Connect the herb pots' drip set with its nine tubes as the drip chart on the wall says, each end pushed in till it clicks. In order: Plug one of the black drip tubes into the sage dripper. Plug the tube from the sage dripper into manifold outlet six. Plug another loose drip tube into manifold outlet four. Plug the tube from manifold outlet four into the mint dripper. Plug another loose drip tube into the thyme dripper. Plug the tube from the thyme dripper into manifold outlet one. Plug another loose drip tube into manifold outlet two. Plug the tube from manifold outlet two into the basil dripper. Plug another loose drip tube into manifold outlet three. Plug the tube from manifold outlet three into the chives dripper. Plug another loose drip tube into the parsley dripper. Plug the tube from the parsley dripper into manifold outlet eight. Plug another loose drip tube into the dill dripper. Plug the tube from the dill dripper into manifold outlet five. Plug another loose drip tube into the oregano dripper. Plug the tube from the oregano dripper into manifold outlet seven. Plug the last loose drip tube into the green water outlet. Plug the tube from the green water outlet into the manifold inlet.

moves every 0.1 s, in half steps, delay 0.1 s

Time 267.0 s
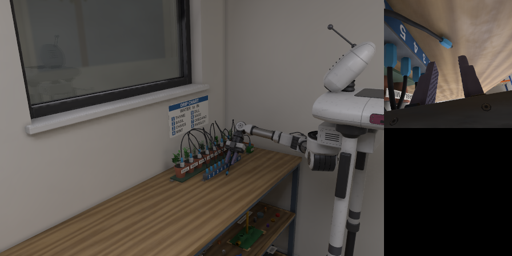C516 R550684685462576447581500441030e643644661

hold
R501500502
hold
hold
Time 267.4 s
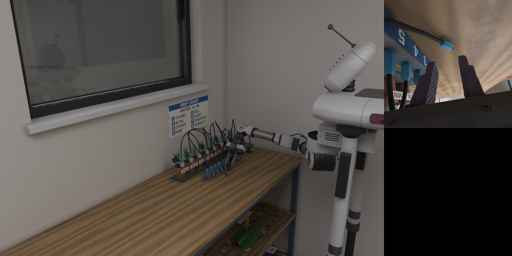C516 R550685685460575447580500440030e644646661

R497506497504502499500
R494516491505504496500
R488530485508508493500
R484540481510510492503
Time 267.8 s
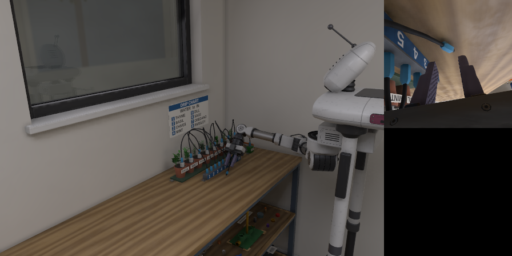C516 R549687684461577450579500439030e645646661

R485542482510510492500
R489536487507506495500
R493526492503504497500
R496516495
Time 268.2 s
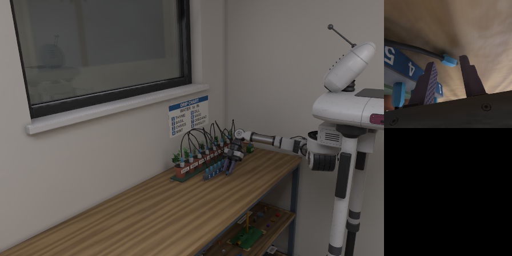C516 R546695681462581456575500434033e646649660

hold
R500502500
R500500500500500500467
hold
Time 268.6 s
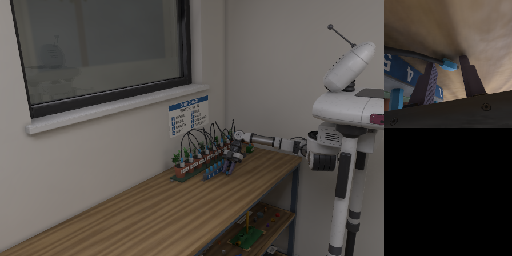C516 R546696680462582457575500434033e646650660

hold
hold
hold
hold
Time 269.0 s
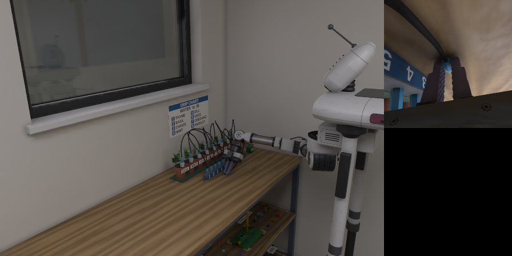C516 R546696680462582457575500434011e646650660

hold
R500488500
R500470500
R500456500e502472506
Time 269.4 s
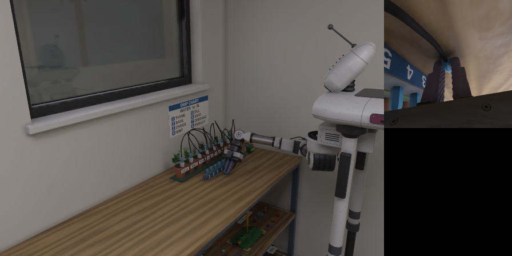C516 R546694680462582457575500434011e646650660

R499454498
R499468498
hold
hold
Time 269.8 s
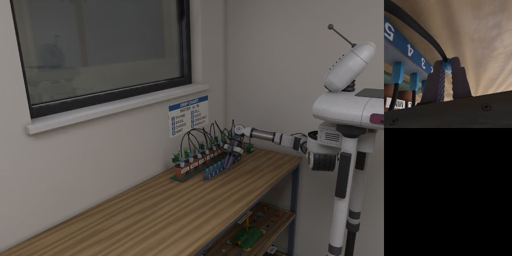C516 R546687680462582457575500434011e646645661

hold
hold
R506496500504494499500
R513492499509490494500
R523484499513480490500
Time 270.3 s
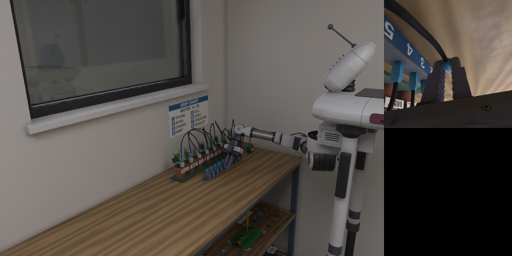C516 R547686680464583457577500436011e646644661

R533478498518474486500
R542474498526466483500
R550472502531460481500
R551472510534456482500e510438505
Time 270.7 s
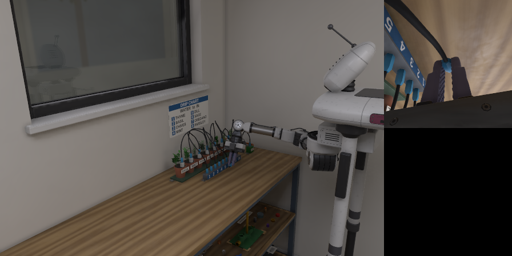C516 R553682680479591465588501452011e647638662

R550476519535456484500
R548482530536456488500
R546486540538456492500
R546488546538456494500
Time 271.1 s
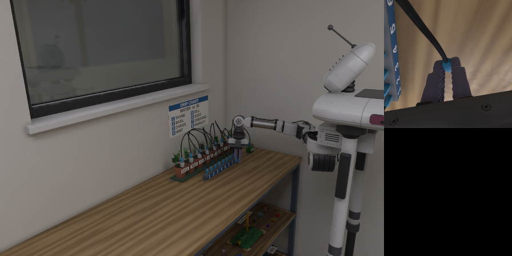C516 R564678685496599485598501481011e649627662

R544488547537456496500
R544490547539458500500e553478488
R542490548537458502500e564484483
R542490548539456506500e571488479
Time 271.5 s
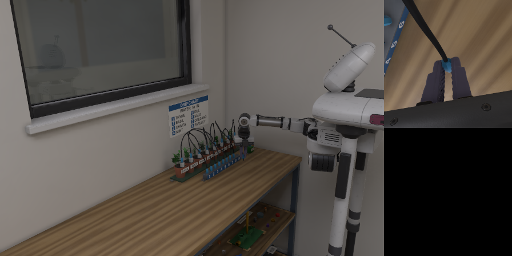C516 R574675696497599514599500516011e661622659

R541492549536456510500
R535496551535456512500
R526498554534456515500
R516504558535456518500e566538472
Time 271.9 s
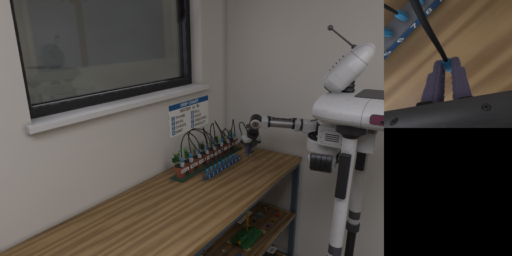C516 R580674705484593533591500542011e673623655

R509508561534458521500e560544472
R503510563530458522500
R496516562526460522500
R485510562521466520500
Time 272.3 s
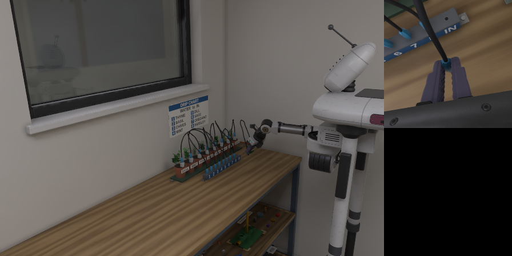C516 R581676717460580544574500567011e684632650

R477514556517474517500
R463514553511484511500e471528514
R454516548505492507500e454512525
R453512540
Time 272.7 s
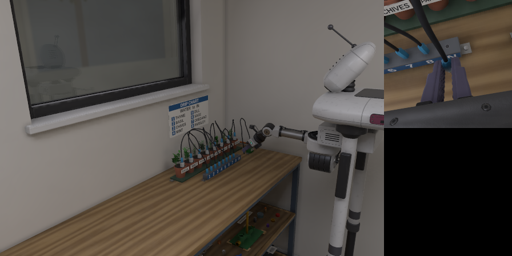C516 R576678728445571544562500578011e683641649

R459512533
R471506524
R480504514502500499500
R490502508
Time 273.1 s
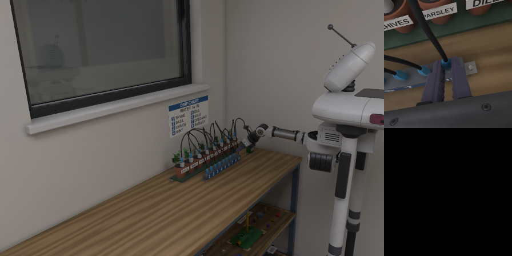C516 R568681734444570543562501579011e674642654

hold
hold
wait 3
R499506498501500502500
R497514499
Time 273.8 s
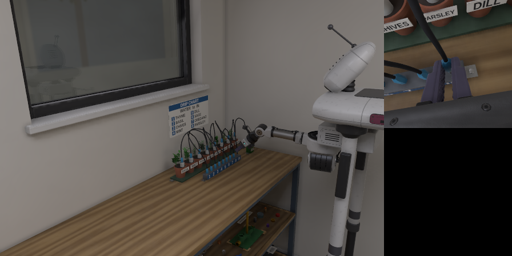C516 R567681735444570544562500579011e672642655

R500520500501500502500
R500522500
R500522500
R500526500
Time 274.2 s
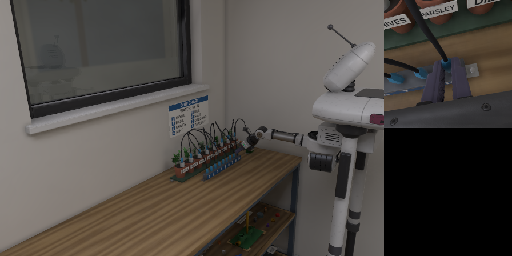C516 R567684735443569545562500579011e673645654

R502530499
R502530499
R502536499
R502542499
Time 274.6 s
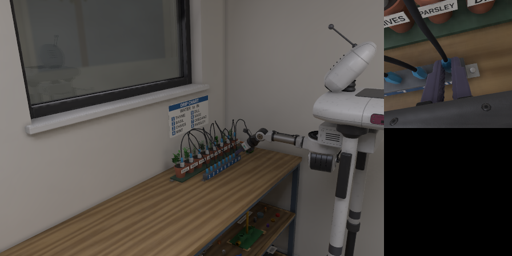C516 R567686735442567546562500579011e673647654

R502546499
R502548499
R500550500
R500546500
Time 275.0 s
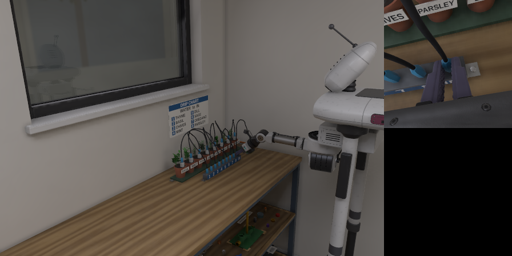C516 R567687735441566546561500579011e673649653

R500548500
R500552500
hold
hold
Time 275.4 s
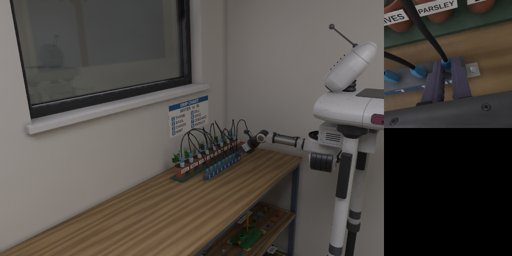C516 R567687735440565547561500579011e674650653

R500554500
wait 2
R500538500
R500524500
R500512500
R500504500
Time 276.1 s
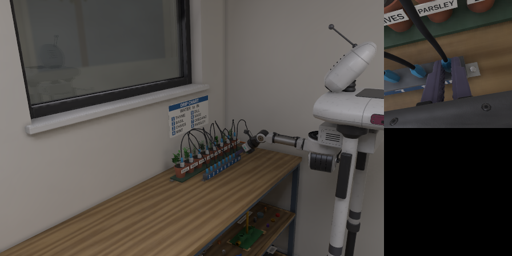C516 R567687735441566546562500579011e674650653

R500502500
hold
hold
hold
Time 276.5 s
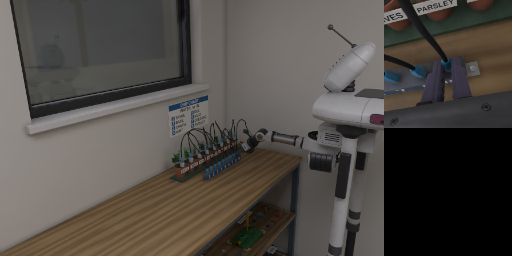C516 R567687735442568545562500579011e673648653

hold
R500504500497500497500
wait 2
R500498500
R500494500
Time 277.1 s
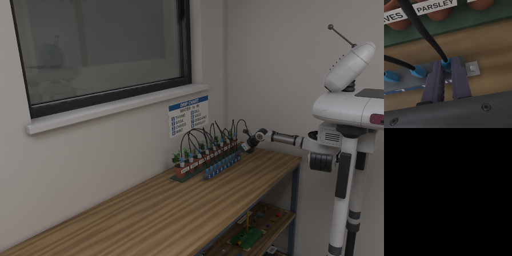C516 R567687735443569544562501579011e673648654

hold
hold
R500500500
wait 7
R500500500500500500515
hold
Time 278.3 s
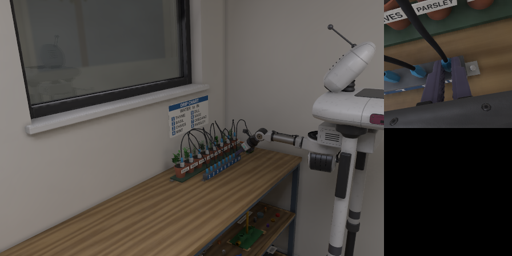C516 R567687735443569544562501579011e672648654

hold
hold
hold
hold
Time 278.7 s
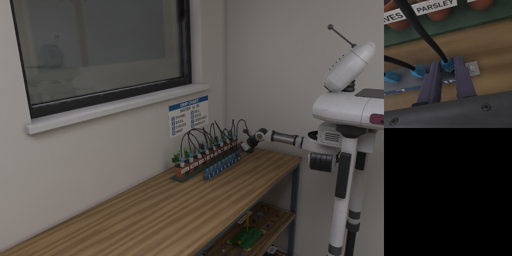C516 R567687735443569544562501579026e672648654

R502500499500500500506
R510490492
R519478484499500498510
R531460475499500496500
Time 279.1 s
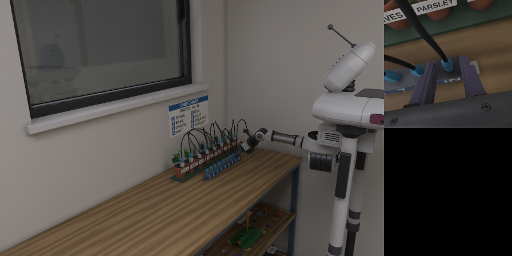C516 R568686734443569544562501579032e673648653

R539446468495500493507
R547428462489500487500e537440490
R549412459484500481500e525416497
R546398463479500474500
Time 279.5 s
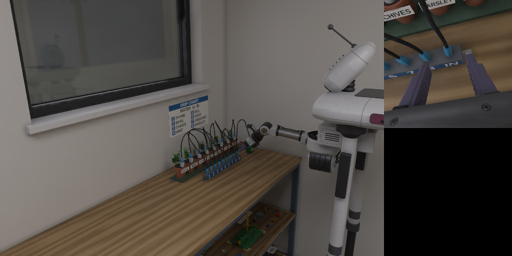C516 R577673727448575541562500579049e681636651

R540398465478500470500
R538410466475498469500e477402507
R540432465475498469500
R541460467478500470500
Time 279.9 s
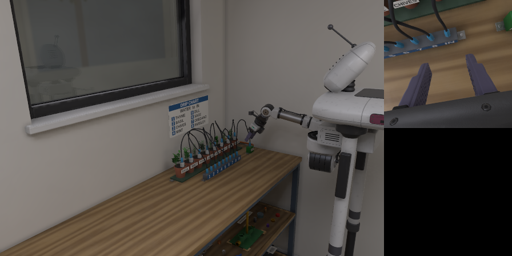C516 R586655720464589528561500579049e678618652

R536484471482500475500
R528506478486500482500
R520514486491500488500
R510512492
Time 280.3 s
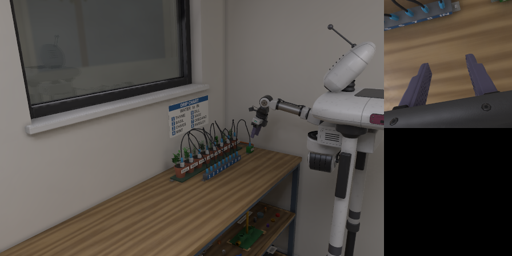C516 R592651715478596518561500579049e676613652

hold
hold
hold
hold
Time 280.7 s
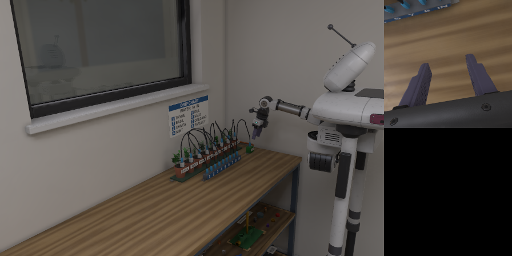C516 R593653714480597516561499579049e676613652

hold
hold
hold
hold
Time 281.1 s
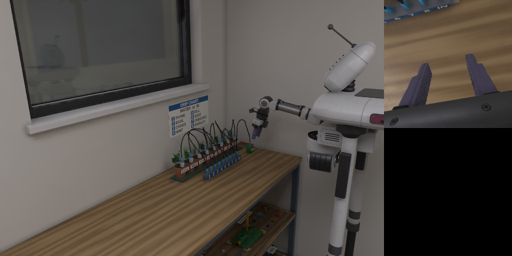C516 R593653714480597516561500579049e676613652

hold
hold
hold
hold
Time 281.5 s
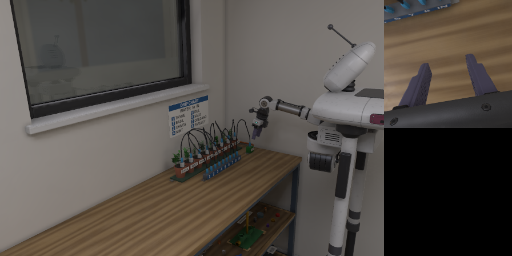C516 R593653714480597516561500579049e676613652

done
